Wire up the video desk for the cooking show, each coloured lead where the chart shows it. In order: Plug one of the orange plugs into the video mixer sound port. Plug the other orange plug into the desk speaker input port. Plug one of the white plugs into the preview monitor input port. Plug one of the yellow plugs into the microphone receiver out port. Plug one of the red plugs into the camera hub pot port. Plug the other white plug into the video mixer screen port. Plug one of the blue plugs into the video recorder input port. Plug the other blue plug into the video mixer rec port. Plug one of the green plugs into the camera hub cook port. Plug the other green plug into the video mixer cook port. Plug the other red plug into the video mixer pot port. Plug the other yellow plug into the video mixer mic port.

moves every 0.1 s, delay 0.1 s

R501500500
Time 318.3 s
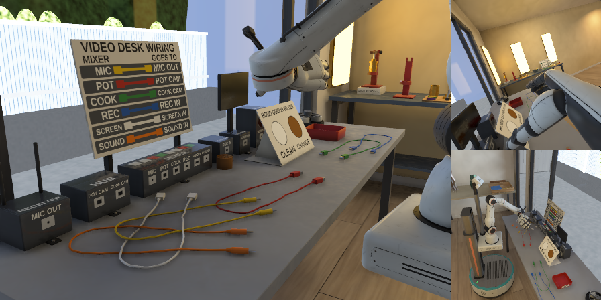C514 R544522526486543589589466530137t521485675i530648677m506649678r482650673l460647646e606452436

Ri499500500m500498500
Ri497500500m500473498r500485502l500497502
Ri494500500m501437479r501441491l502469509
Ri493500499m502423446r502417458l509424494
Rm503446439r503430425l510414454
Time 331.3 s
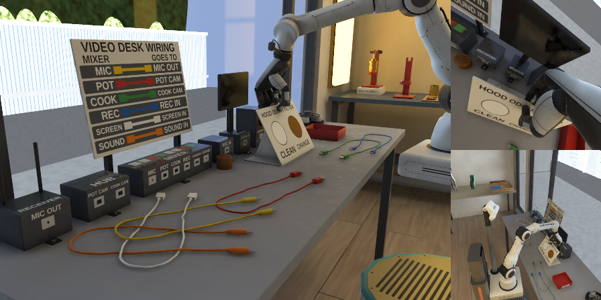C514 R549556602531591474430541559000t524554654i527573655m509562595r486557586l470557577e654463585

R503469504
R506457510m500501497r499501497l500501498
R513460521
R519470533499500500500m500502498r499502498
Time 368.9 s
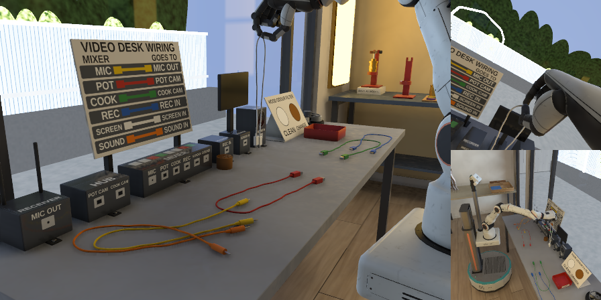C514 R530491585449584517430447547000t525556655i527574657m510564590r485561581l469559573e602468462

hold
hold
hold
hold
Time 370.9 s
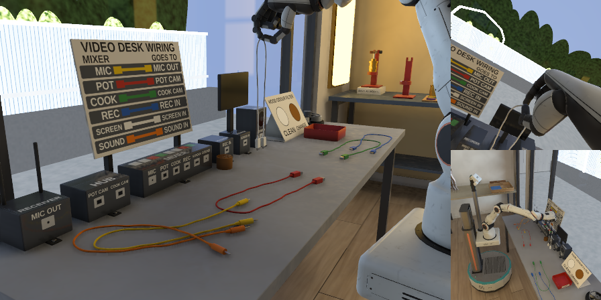C514 R530494585449584517430447547000t525556655i527574657m510564590r485561581l469559573e602468462

R520523487499500498500
R529521483497499497500
R534516480497499497500t500505497
R536514479497499497500t500506497i501493496r500500499
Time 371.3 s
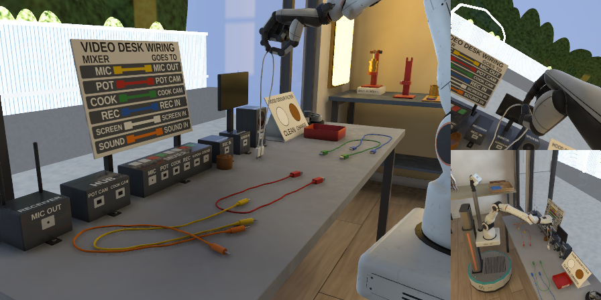C514 R538504580450585516429449548000t525556655i527574657m510564590r485561581l469559573e605464457

R537514478497499496500t501507496
R537516478496499496500t501508496i502492495m500500499l501500499
R534518480495498496500t501509496i502491495
R533521481495498496500t501510495i502490494
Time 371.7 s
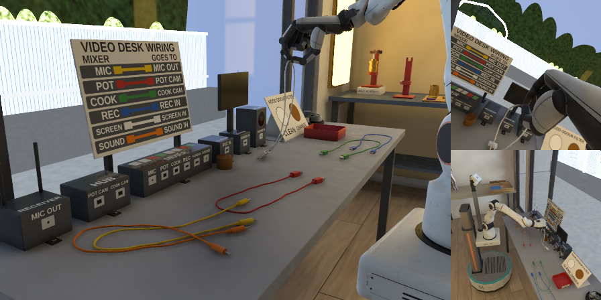C514 R554511571453587513427453550000t525556655i527574657m510564590r486561580l469559573e609460449

R532523481496498495500
R532525481496498495500
R532525481496499495500
R531525482495499495500
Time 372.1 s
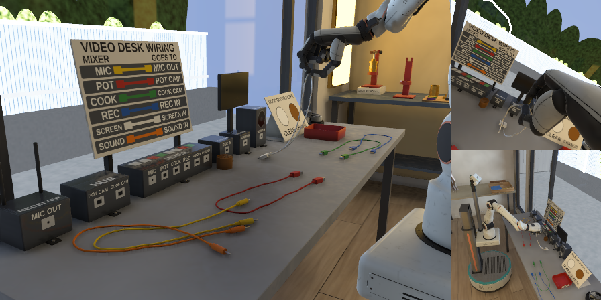C514 R568522563458591508423460550000t525556655i527573657m510564589r486561580l469559572e613459446

R530526482495498495500
R529528483496498495500
R527530484496499495500
R525533485495499495500
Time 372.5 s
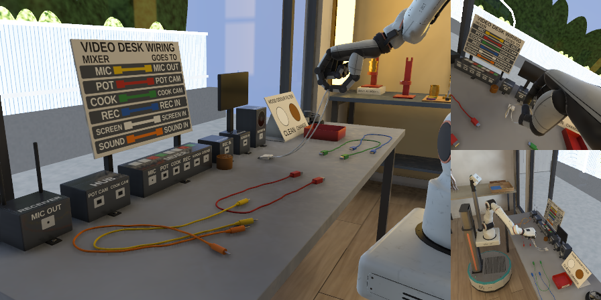C514 R582534555464593503421468551000t525556655i527573657m510564589r486561580l469559572e615458444

R522535487495498495500
R521537488495499495500
R520537488495499495500
R520536488496499495500t501509496i502491495r500501499
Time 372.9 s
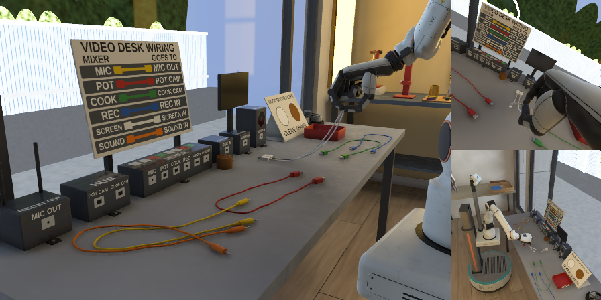C514 R592550550470595497418476552000t525556655i527573657m510564589r486561580l469559572e618460447

R520537488496499495500t501508496i502492495
R519537488496499495500i502491495
R517538490496499494500t501510495i502490494
R514539491496499494500
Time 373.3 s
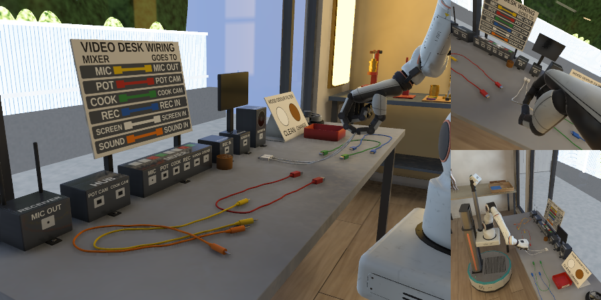C514 R601566544476597490416485552000t525556655i527574657m510564589r486561579l469559572e621462452

R510539493497500494500
R508537493497500494500
R506531494498500495500
R505526496499500496500
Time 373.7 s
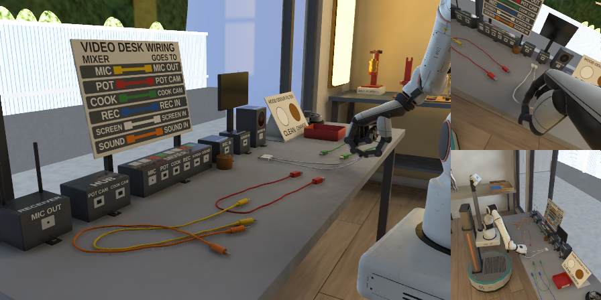C514 R607583541484597484415495553000t526556655i528573657m510564589r486561579l469559572e623466458

R503519497499500497500
R502513497
R501506498500500498500t500508496i500491495
Rt499505497i499494496
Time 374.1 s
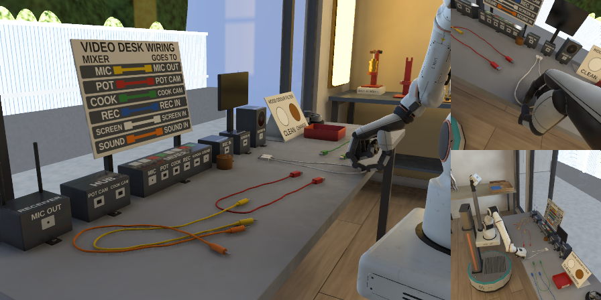C514 R609593540488598482415499553000t526556655i528573657m510564589r486561579l469559572e624469461

hold
Ri501495497
Rm499500501r500500501l500500501
hold
R500499500
Rm500500501
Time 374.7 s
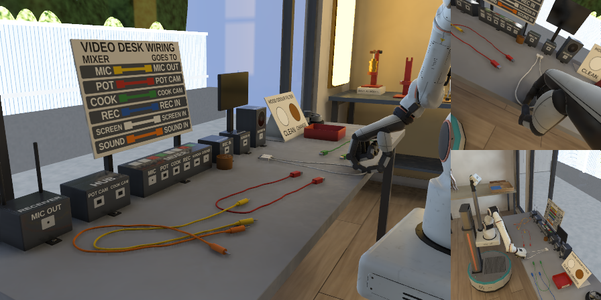C514 R609593540489598482415500553000t525556655i527574657m509564589r486561580l469559573e624469461

Rl501500500
Rr500499500
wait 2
Rt500504498i501497497m500500501r499500501l501499501
Rt500497499i500504499m500497505r500498505l502497504
Rt500491499i499512499m500500508l501497509
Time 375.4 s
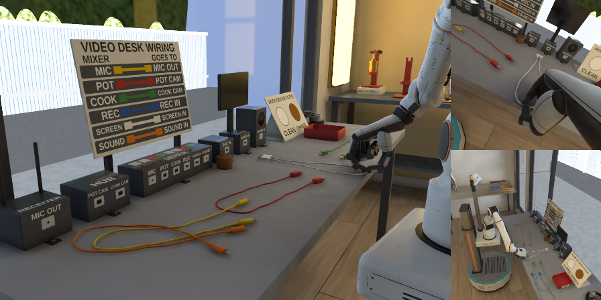C514 R609593540489598482415500553000t525556655i527574657m509563591r486560581l469559573e624469461

Rt500488500i498514500m500499512r500497510l500498506
hold
Ri499505500m500500507r500499507l500500502
Rr500500503l501500502
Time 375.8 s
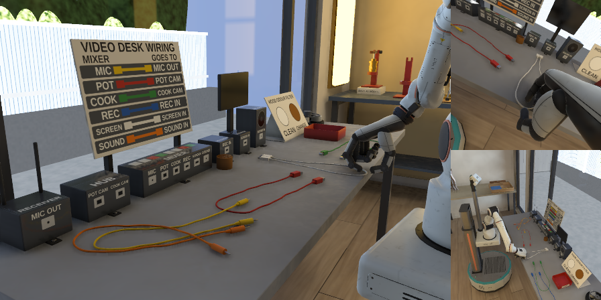C514 R609593540489598482415500553009t525545654i525588657m509561603r486557592l469556581e624469461

Rl501500502
Rl501500502
Rl500500502
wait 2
R499488499
R497476498500499500500
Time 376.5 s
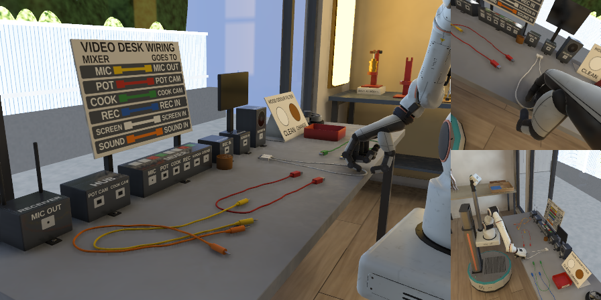C514 R609593540489598482415500553011t525544654i525590656m509562605r486557594l469556584e624469461

R488466493500496500500
R477464486499492501500
R466472479499489501500
R458483474499488501500
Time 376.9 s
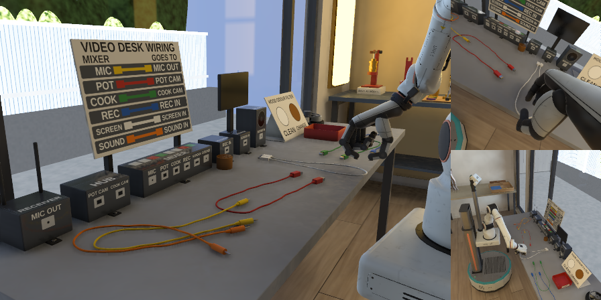C514 R604581537490598482412500548011t525544654i525590656m509562605r486557594l469556584e621464455

R455492471498488501500
R454495471497488501500
R454497471497488501500
R453497471498488502500
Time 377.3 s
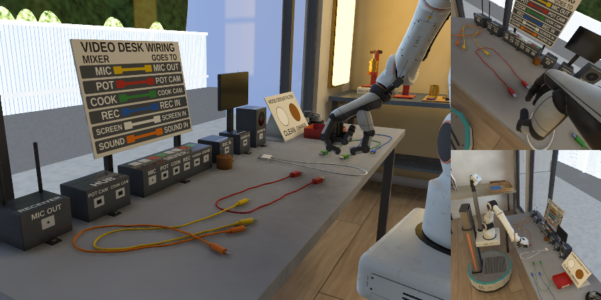C514 R586576525493597479405500531011t525544654i525590656m509562605r486557594l469556584e613460448

R453497471498488502500
R453497471497488501500
R454498470497488501500
R454497470498489501500
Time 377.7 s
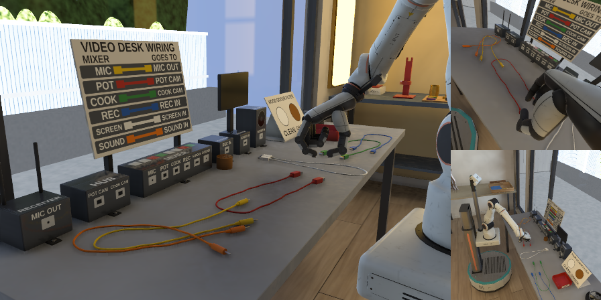C514 R566575513497597475401500513011t525544654i525590656m509562605r486557594l469556584e607458445

R454497471498489501500
R454497471498488502500
R454498470498488502500
R454498469498489501500
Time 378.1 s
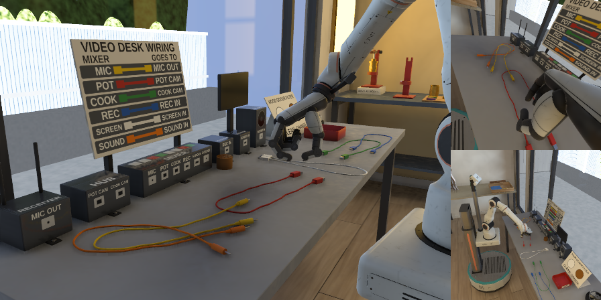C514 R546574500502596472400500495011t525544654i525590656m509562605r486557594l469556584e600458443

R456498467497489501500
R458499464498488501500
R461501461498488501500
R464502459498489501500
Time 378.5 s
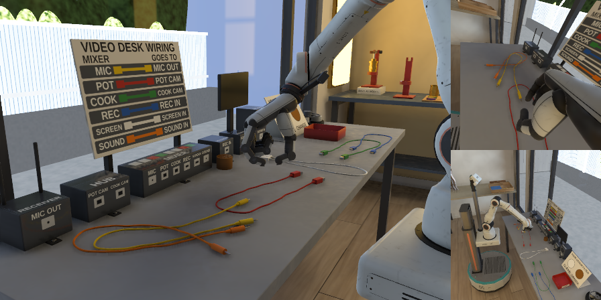C514 R527573486507595471403501477011t525544654i525590656m509562605r486557594l469556584e593458441

R466503458498489501500
R467503455498488501500
R469504455498488500500
R470504455497489500500
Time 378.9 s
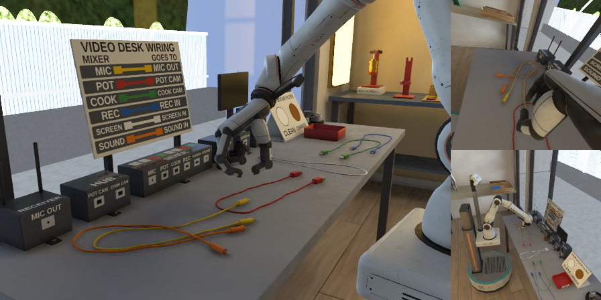C514 R512574468513595470408501460011t525544654i525590656m509562605r486557594l469556584e586459439

R469504455497489500500
R469504454498488500500
R469504454498488500500
R471507454498489500500
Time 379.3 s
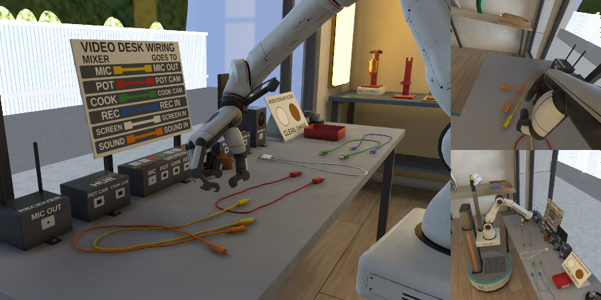C514 R499576449521594471417501444011t525544654i525590656m509562605r486557594l469556584e577461437

R476511459498490501500
R482515465498493501500
R491517477499496501500
R499517487499499501500
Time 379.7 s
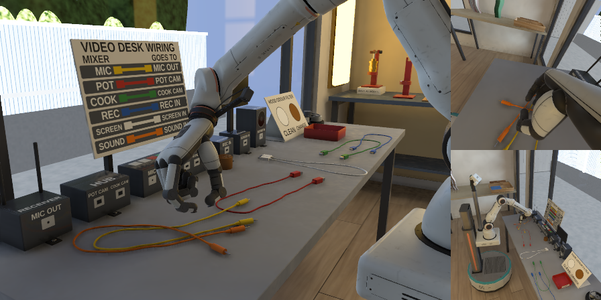C514 R488580432526593473427501432011t525544654i525590656m509562605r486557594l469556584e567466434

R503510495
hold
hold
hold
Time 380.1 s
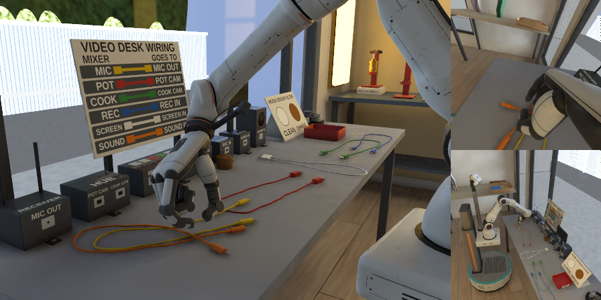C514 R488585429526593473427500431011t525544654i525590656m509562605r486557594l469556584e565467434

hold
hold
R502500501
hold
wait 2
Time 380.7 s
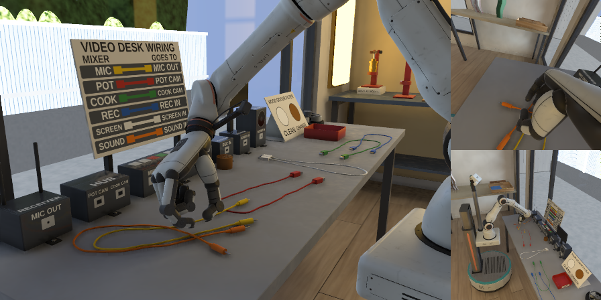C514 R488585429525593472427500432011t525544654i525590656m509562605r486557594l469556584e565467434

R507502494500499500500
R512505487500498500500
R516508482500497500500
R516509481500497500500
R514512485
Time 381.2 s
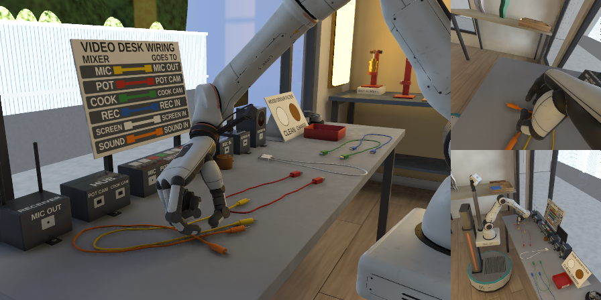C514 R492588424526593473429500430011t525544654i525590656m509562605r486557594l469556584e566466433

R509514491
R505513496
R503510498
hold
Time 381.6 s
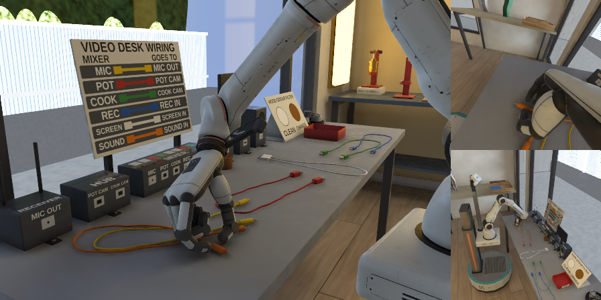C514 R496594420527593474430500429011t525544654i525590656m509562605r486557594l469556584e565466432

hold
R501501500
hold
Rt499500501i500500501
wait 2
Rt499505500i500495500
hold
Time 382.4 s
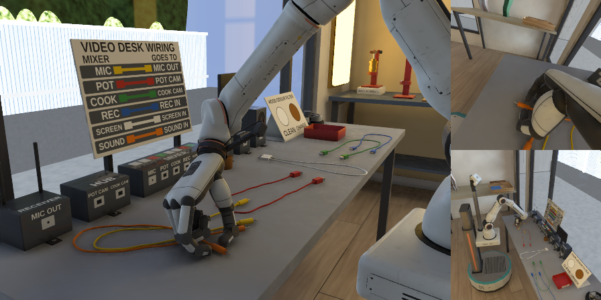C514 R496595419527593473430500429010t525544654i525589656m509562605r486557594l469556584e565466432

R502502500i500495500
Rt500502500i501495500
hold
R501501500t500502501i501496501
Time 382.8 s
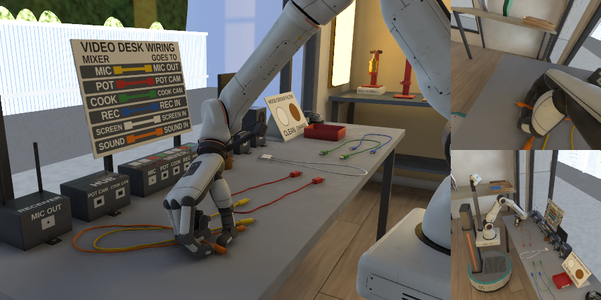C514 R496595419527593474430500429002t525549654i526582656m509562605r486557594l469556584e565466432

R501501500t499503501i500496501
Ri500496501
Rt499499500i499500500
Rt500506497i501494496m500500498r500500498l501500499
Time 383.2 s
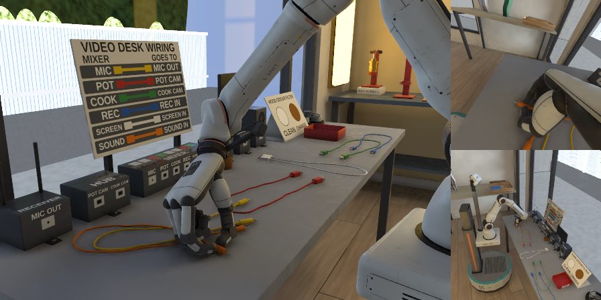C514 R496594419527593474430500429000t525550655i526579657m509562605r486557594l469556584e565466432

Rt501513493i502487492m500499495r500500496l501501496
Rt502519491i504482489r500500496
Rt502517492i503485491m500500495r500500496l501501496
Rt502518492i503484491m500500495r500500496l501501497
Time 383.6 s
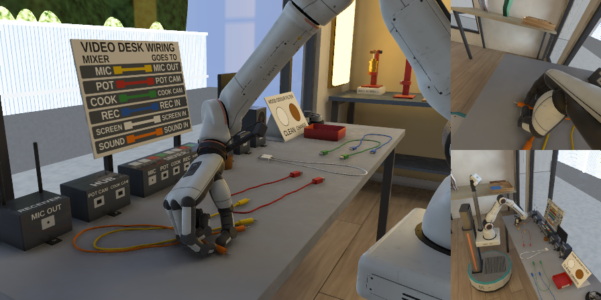C514 R496595420527593474430500429000t525552653i526577655m509561601r486557590l470557581e564466432

Rt502519492r500500496l501501497
Rt502519491i501483490m500500496r500501496l500501497
Rm500500496r500501496l500501497
R501495500
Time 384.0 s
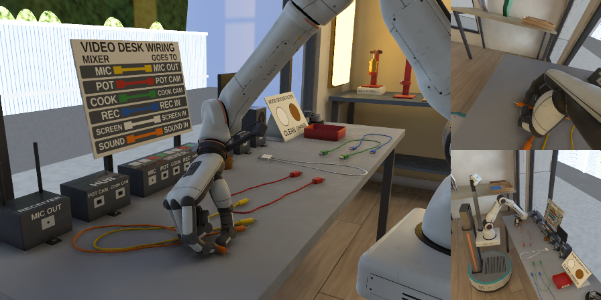C514 R496595420527593474430500429000t525552654i527577656m509562595r486557585l470558576e564466432

R501483500m500500496r499501496l500501497
R501472501500504500500t502516492i503484491m500501497l500501497
R501466501500510500500t501512494i502488494m500501497r500501497l500501497
R502465502500515500500t501508496i501492496m500501497r500502498l500501498
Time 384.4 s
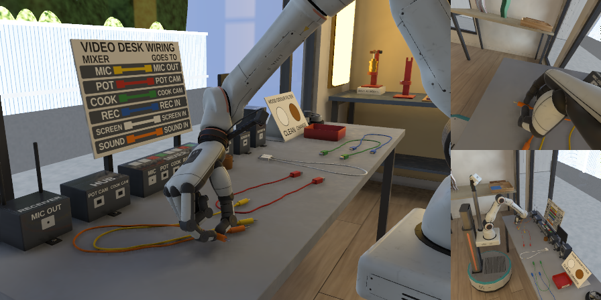C514 R496587420525593473427500432000t525552654i528577656m509562591r486558581l469559573e569463430

R502467504499517500500t501511495i500490495m500502498
R502470508499518500500t502513494i502488494r499502499
R503472512500518500500t503515492i503486492r499502500l500499500
R504475516500518501500t503517491i503485491
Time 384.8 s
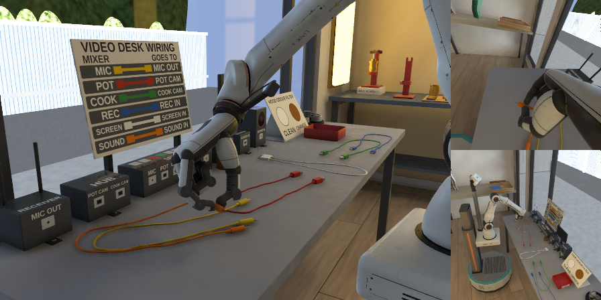C514 R496573422517592466411499454000t525552654i526577656m509564588r486560579l469560571e583456425

R504478521499518501500t503519490i503483489
R504483525499518500500
R505487527500518500500t502521490i500481489
R505491528500517501500
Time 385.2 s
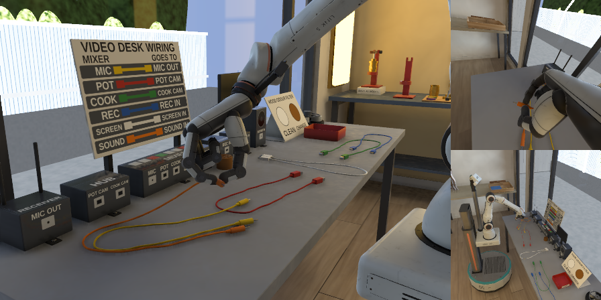C514 R497564431506592461402498480000t525552654i529577656m509564588r485561579l468559572e595453420

R505494529500517501500
R505496530500518500500
R505496530500518500500
R505496530501518501500
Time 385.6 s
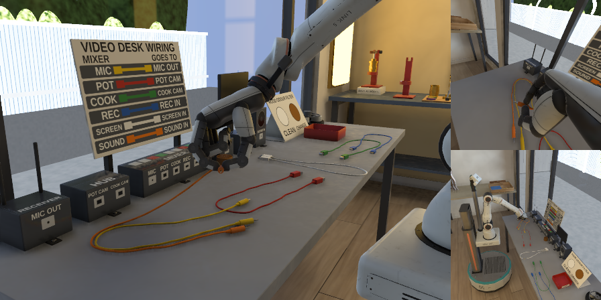C514 R498562444494591460400497507000t525553655i527577657m509564588r485561579l468559572e601452417

R505496530501518501500
R506496530500518501500
R505496529500518501500
R505496529501518501500
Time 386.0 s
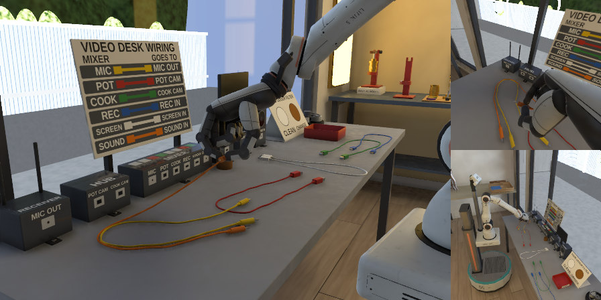C514 R500560457482591462406495534000t525553655i527577657m509564588r485561579l468559572e605451414

R505496530501518501500
R505497529501518502500
R505497530501518502500
R505496529501518502500t504520489
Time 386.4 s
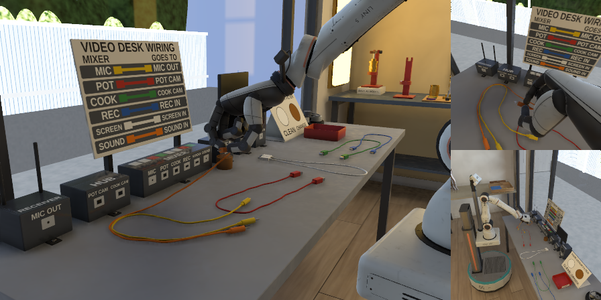C514 R501559470469590468419493559000t525553655i527577657m509564588r485561579l468559572e608451412

R504496529501518502500
R504497529502518502500
R504497529502519502500
R504497528502519502500
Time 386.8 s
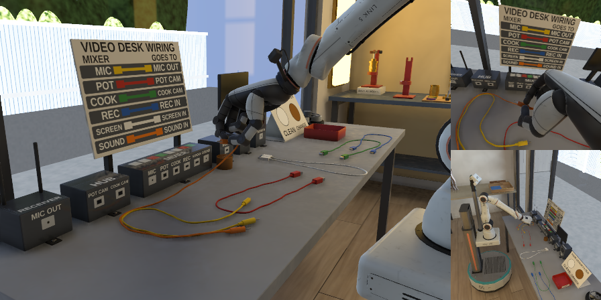C514 R502557482460589477436491576000t525553655i527577657m509564588r485561579l468559572e609451410

R504498528502518502500
R503499528503518501500
R503500528502518500500
R502501526502517500500
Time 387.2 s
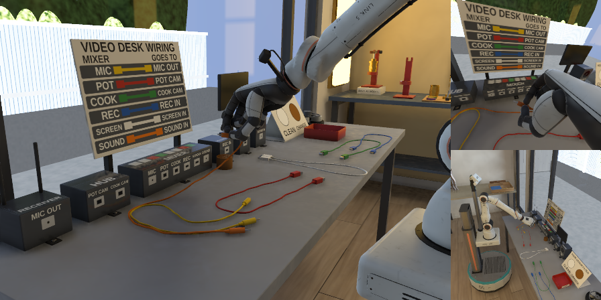C514 R504556497452587492462488592000t525553655i527577657m509564588r485561579l468559572e609451410

R502501524501515499500
R502501520500514498500
R502503522498515497500
R502504526497517497500
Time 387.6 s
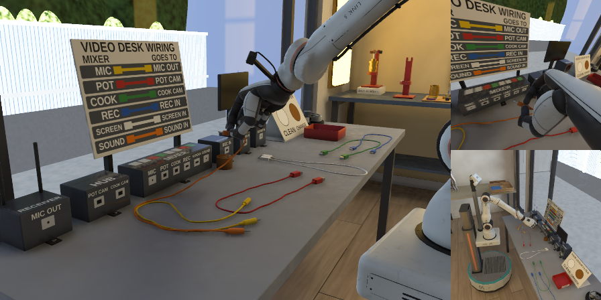C514 R505558508452588502484489598000t525553655i527577657m509564588r485561579l468559572e606451414

R502507529497518497500
R502507530497518498500
R502508528497518499500
R502510528498518498500
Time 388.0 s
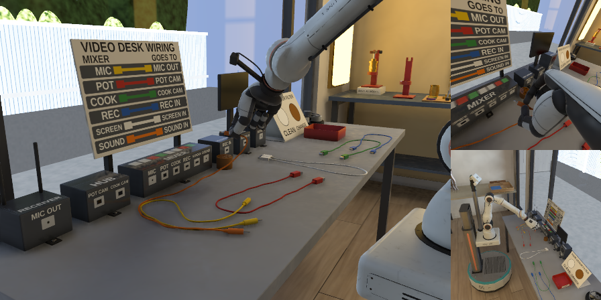C514 R506561521456589509510495599000t525553655i527577657m509564588r485561579l468559572e599452421

R501513526498518498500
R499516524498518499500
R498519521499518499500
R498522518499518499500
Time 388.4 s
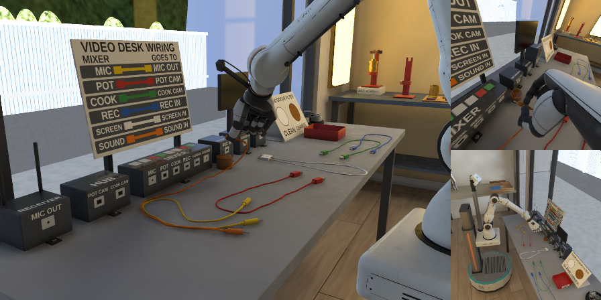C514 R507567532460590516537500593000t525553655i527577657m509564588r485561579l468559572e589456429

R497525513500517499500
R495527508501514500500
R495525504501509500500
R497522502
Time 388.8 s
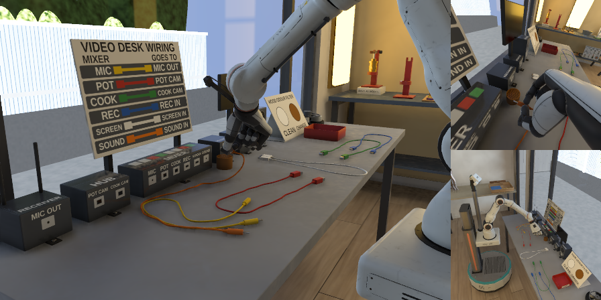C514 R506577538465591523556500583000t525553655i527577657m509564588r485561579l468559572e577462438

R498513501500501500500i503482489
R500505500t503515492i502486492r500501499
Rt503512494i502489494l501501500
Rt503509495i502492495
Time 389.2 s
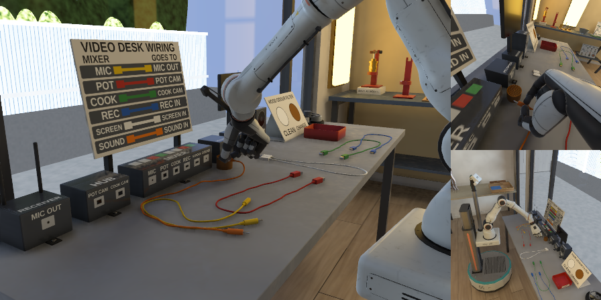C514 R505583538466591524559500581000t525553655i526577657m509564588r485562579l468559572e573465441

Rt502509495l501500500
R498500501500499499500
R493502503500498495500r500499500
R487504505500497492500
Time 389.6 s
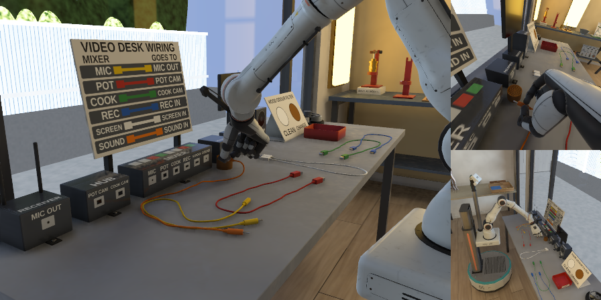C514 R505583539466591524558500581000t526552655i527577657m509564588r486562579l469560571e573465441

R484504506500497490500
R484504507499497490500
R486502505499498493500
R491500504500499497500t502511495i501490495m500500501l501500501
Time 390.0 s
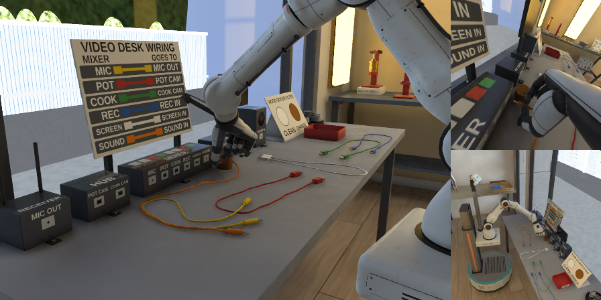C514 R499585541478595522554493584000t526552655i527577657m509564588r486561579l469560571e565471445

R497499502t502512494i501489494
R500499501t502510495i501491495
Ri502492496
hold
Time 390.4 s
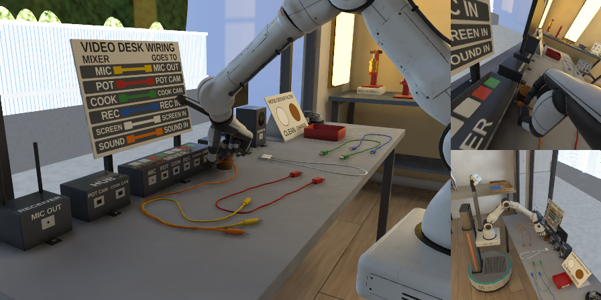C514 R496586542481596522553491584000t526552655i526577657m509564589r486561579l469559572e563473446

R500499500
R499499502500499500500
R498499503
R498499502
